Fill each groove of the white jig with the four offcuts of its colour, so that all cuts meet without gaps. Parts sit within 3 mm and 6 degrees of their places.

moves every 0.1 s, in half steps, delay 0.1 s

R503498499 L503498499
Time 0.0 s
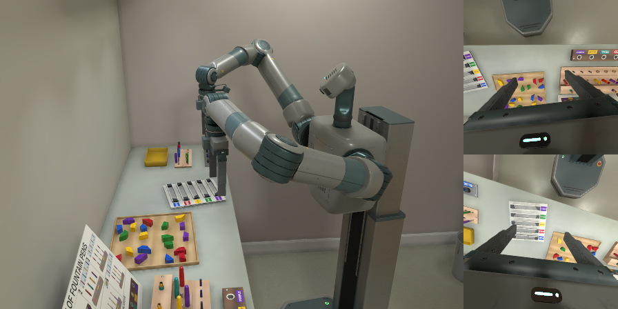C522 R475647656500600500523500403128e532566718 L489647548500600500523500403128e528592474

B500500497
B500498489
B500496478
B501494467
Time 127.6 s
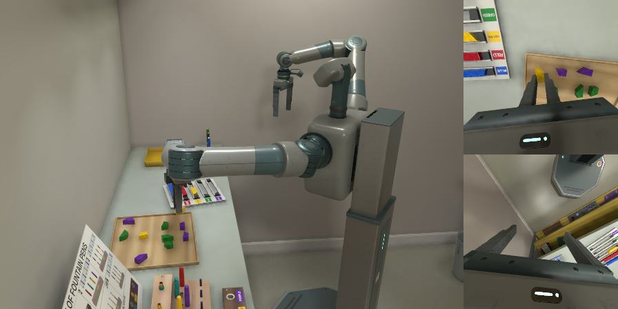C522 R565647754500600500444500417128e649566754 L447706612500600500538500407019e466619531

L512486597500568500500
L514490607500574500500
L514492612503578499500e475488610
L512492615502580501500e478490612
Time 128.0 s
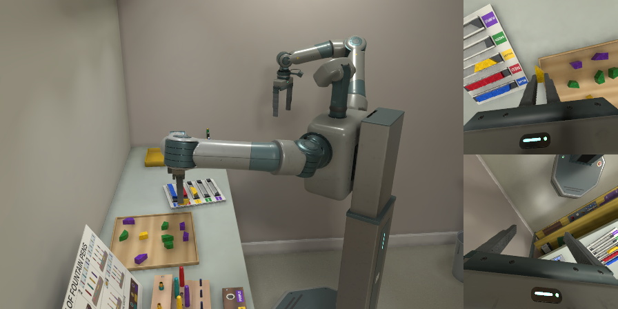C522 R565647754500600500444500417128e649566754 L448704625500600499508499400019e461616546

L512492615502582501500e483496612
L515494614502582501500e486502614
L513494614502582501500
L513494614502580501500
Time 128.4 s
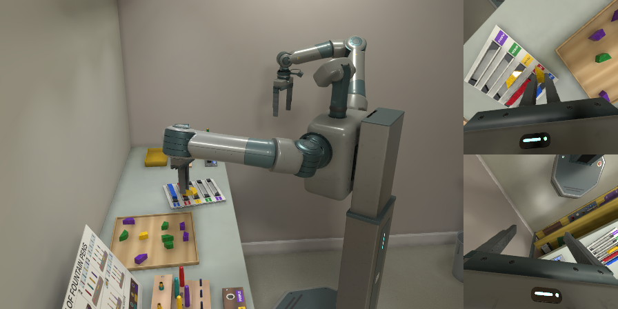C522 R565647754500600500444500417128e649566754 L450703647500600499456500410019e458615565

L513496614500580500500
L514498612500580500500
L512500602502572501500
L511502586502562501500
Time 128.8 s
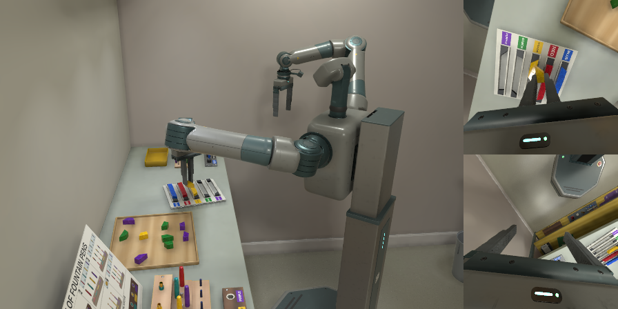C522 R565647754500600500444500417128e649566754 L452702666500600499420500440019e457616584

L508506562502544501500
L505512540502530501500
L501514521502516501500
L500514509e503506517
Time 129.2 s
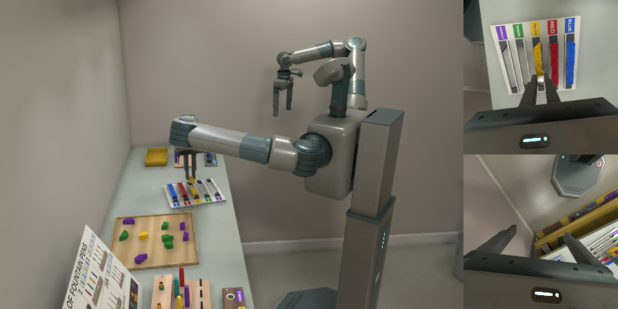C522 R565647755500600500444500417128e649566754 L453704679500600499406500467019e459619595

L502510501
hold
hold
hold
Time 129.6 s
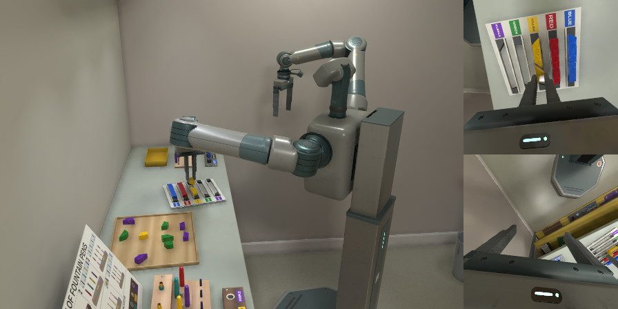C522 R565647754500600500444500417128e649566754 L453706680500600500405500470019e459620597

hold
hold
L500498496
L498498495
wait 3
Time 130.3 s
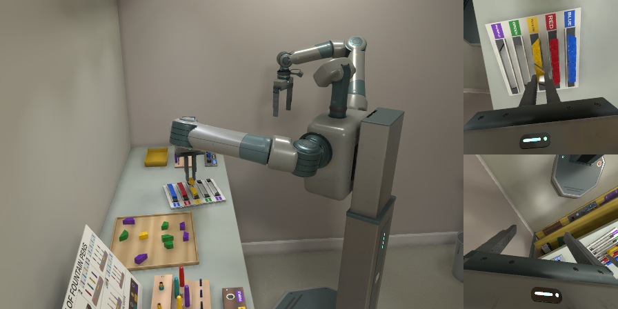C522 R565647754500600500444500417128e649566754 L453706680500600500405500470019e459620597

L503508499
L504516497
L504526497
L504528497
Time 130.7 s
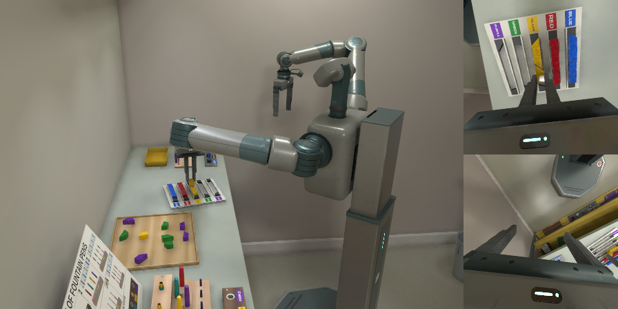C522 R565647754500600500444500417128e649566754 L453707680500600500405500470019e459620597

L502528496
L502524496
L503518495
L501512494
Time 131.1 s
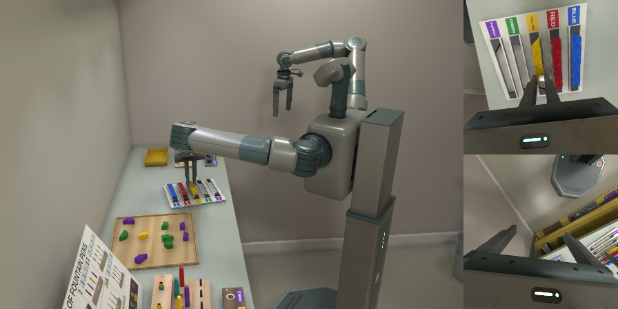C522 R565647754500600500444500417128e649566754 L454712680500600500405500470019e459623597

L501506494
hold
hold
hold
L501500498500500500517
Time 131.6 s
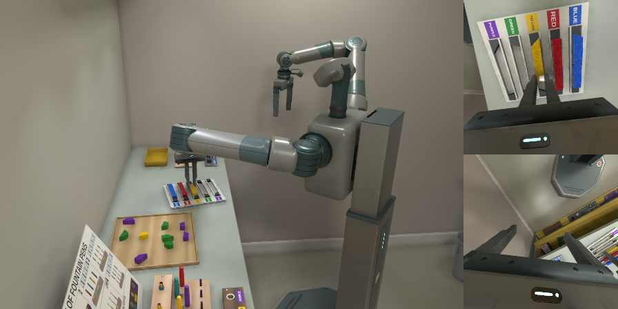C522 R565647754500600500444500417128e649566754 L454713679500600500405500470019e458624597

hold
hold
hold
L501488498
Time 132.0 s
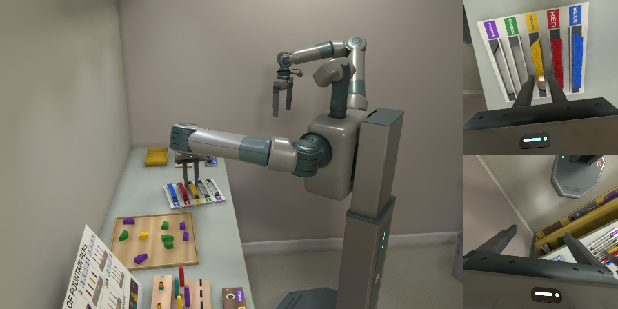C522 R565647754500600500444500417128e649566754 L454714679500600500405500470036e458624597

L502470496
L498456490500496500500
L492454471500488500500
L483462449500476500500
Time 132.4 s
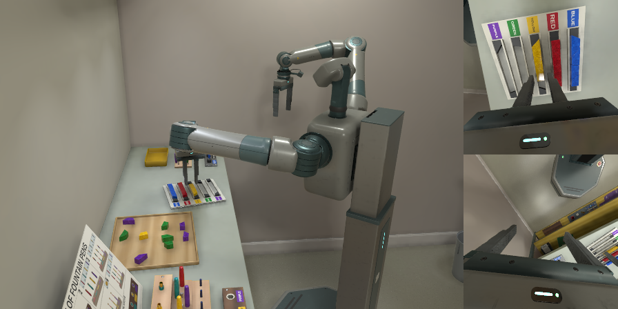C522 R565647754500600500444500417128e649566754 L453709679500600500405500469036e458622596

L472472421500464500500
L464480400500454500500e491484409
L460484382500444500500e494484394
L457488374500440500500e498486386
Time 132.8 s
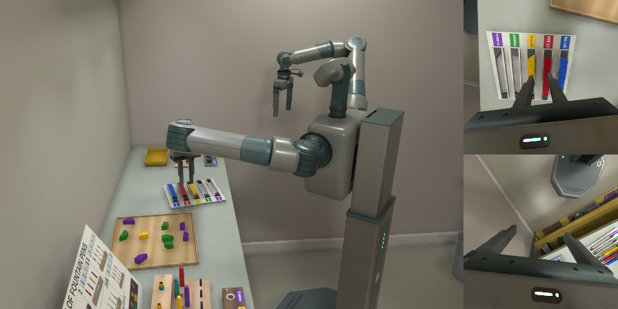C522 R565647754500600500444500417128e649566754 L450705668500600500412500453036e457619585

L457492370500438500500
L454492371500438500500
L455494369498436499500
L453496370498436499500
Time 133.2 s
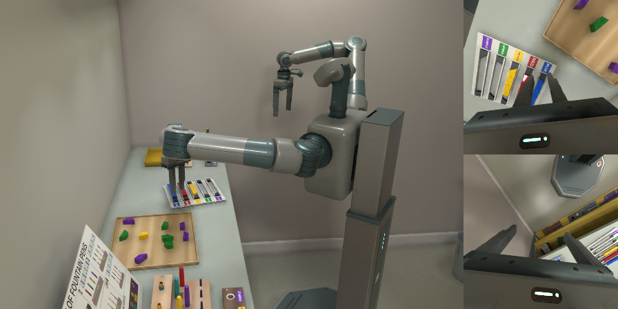C522 R565647754500600500444500417128e649566754 L441703644500600500438500422036e457617565

L454496371498436499500e521504394
L455496369500438500500e524502401
L457496370500438500500
L457496370500438500500
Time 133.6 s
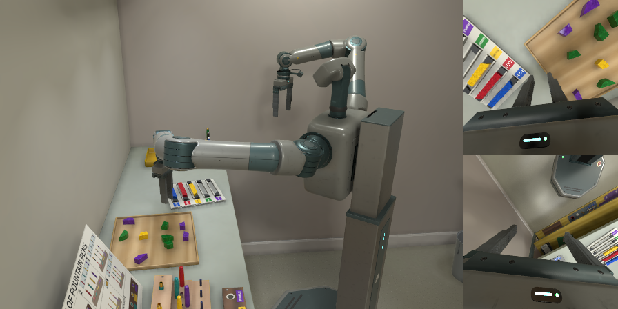C522 R565647754500600500444500417128e649566754 L433703622500600500471500404036e461618546

L456498372498438499500
L454498371498436499500
L454500371498436499500
L458502377499440502500e534512432
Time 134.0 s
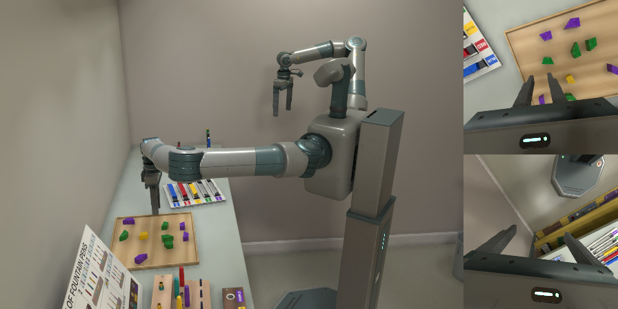C522 R565647754500600500444500417128e649566754 L425703601501600500508500400036e466620530

L463506390499448502500
L472510413499458502500
L479516438499470502500
L487520463500480500500
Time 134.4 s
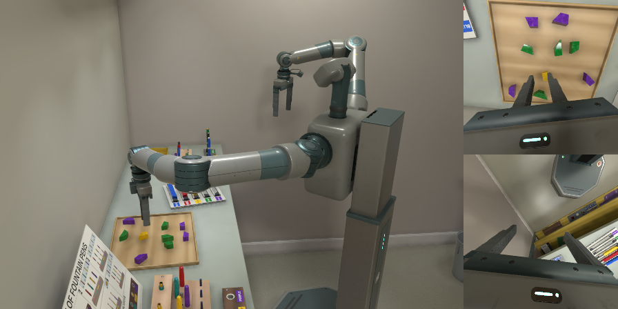C522 R565647754500600500444500417128e649566754 L419704583500600500537500407036e472623518

L494520481
L499514493
hold
L503502499
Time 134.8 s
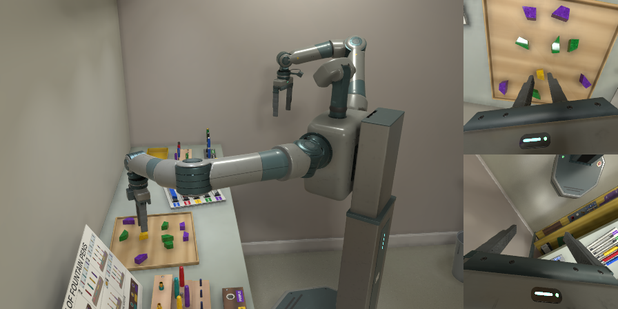C522 R565647754500600500444500417128e649566754 L418708579500600501542500409036e473625516

hold
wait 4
L505496503
L505496504
hold
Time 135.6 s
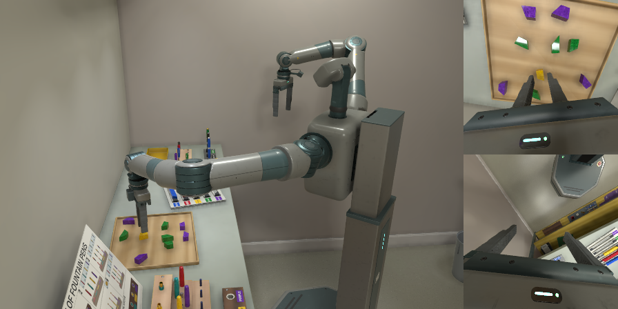C522 R565647754500600500444500417128e649566754 L418708579500600500542500409036e473625516

hold
hold
L501512498
L499528497
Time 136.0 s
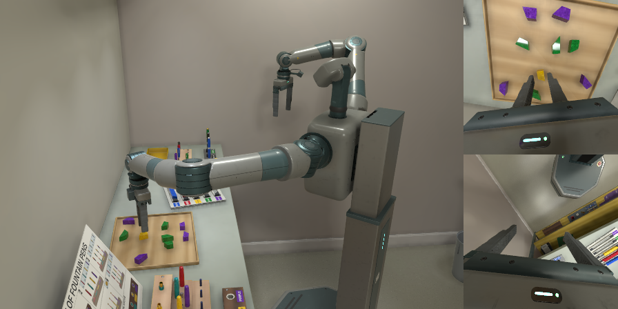C522 R565647754500600500444500417128e649566754 L418708580500600500542500409036e473625517

L499538497
L500538500
L502526501
L502514501499500502500
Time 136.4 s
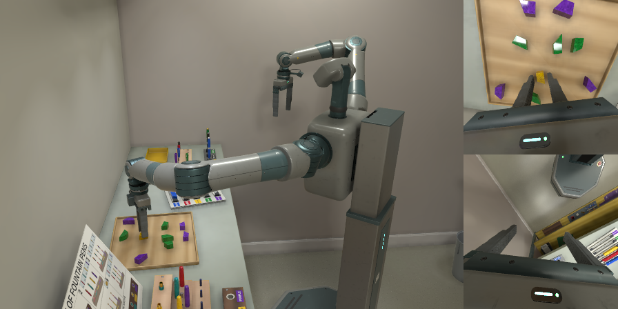C522 R565647754500600500444500417128e649566754 L417714580500600500542500409036e472626517

hold
hold
hold
L503498499500500500464
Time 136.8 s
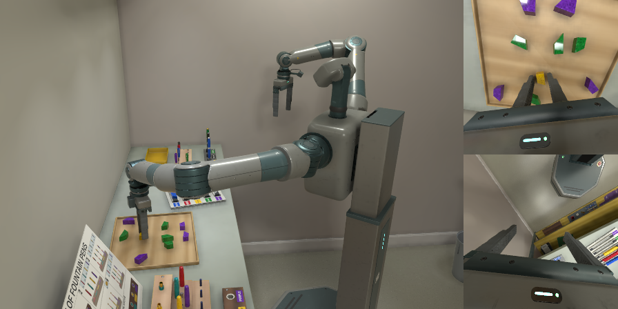C522 R565647754500600500444500417128e649566754 L417715580500600500542500409036e472627518

hold
hold
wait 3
L502488501
L502474501
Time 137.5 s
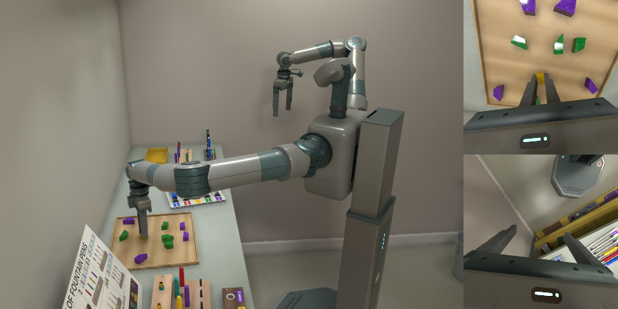C522 R565647754500600500444500417128e649566754 L418715580500600500542500409019e472627518

L502458501
L504448502500502500500e502478501
L509452518500510500500
L515462541500518500500
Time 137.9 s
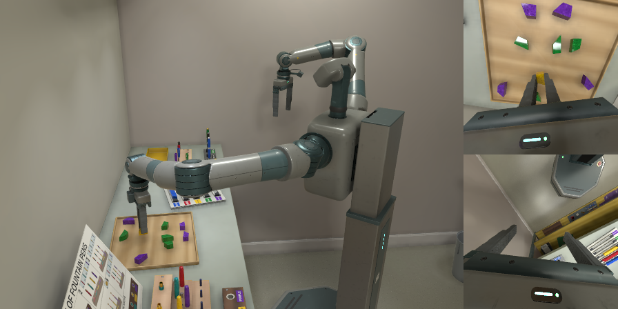C522 R565647754500600500444500417128e649566754 L418710580500600500542500409019e473625517

L525474572500532500500
L531480595500542500500
L539486615500554500500
L544488628500558500500
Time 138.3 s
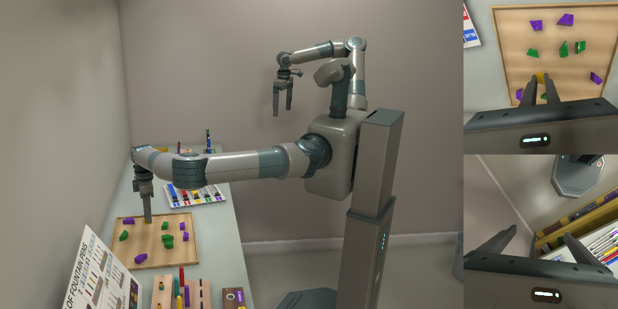C522 R565647754500600500444500417128e649566754 L421705592500600500524500403019e470622522

L546492634500562500500e460480596
L547492637500562500500e461482601
L547492637500564500500e464482609
L547494637501564498500e469490609
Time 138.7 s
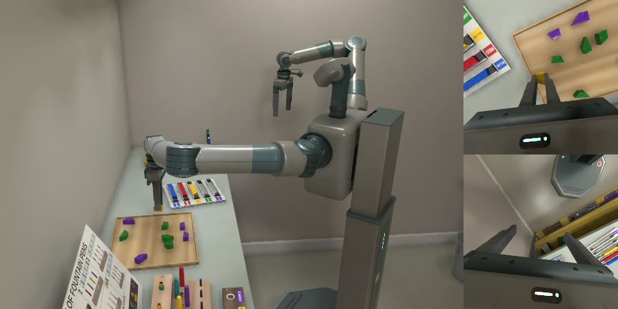C522 R565647754500600500444500417128e649566754 L428704615500600499488499401019e464619537

L547494637501564498500e473490614
L547494637503562499500e477494620
L546494638502562501500e481498624
L547496637502562501500e487500627
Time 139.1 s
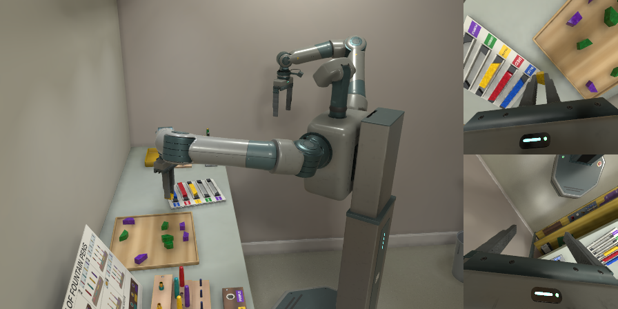C522 R565647754500600500444500417128e649566754 L435703635500600499456500410019e459617556

L547496637502562501500e493500628
L545496636502564501500
L545496636502564501500
L544498633500562500500
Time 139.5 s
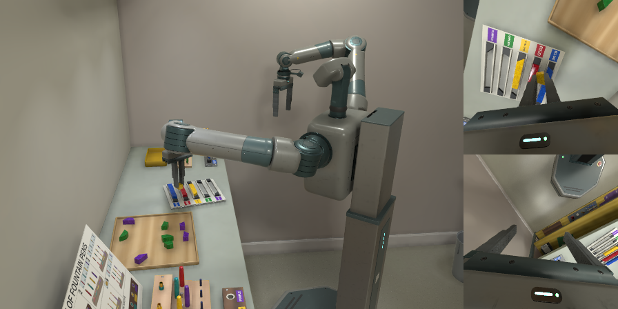C522 R565647754500600500444500417128e649566754 L443703661500600500424500435019e457617577

L541500620500556500500
L535504602502546501500
L526508573502534501500
L516510548502524501500
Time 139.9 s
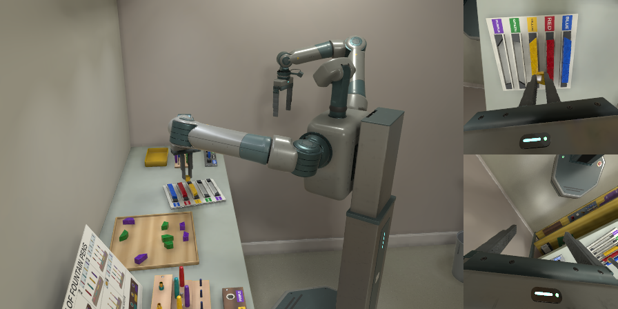C522 R565647755500600500444500417128e649566754 L450703681500600499407500462019e459619597

L510514525
L505514509
L502510501
hold
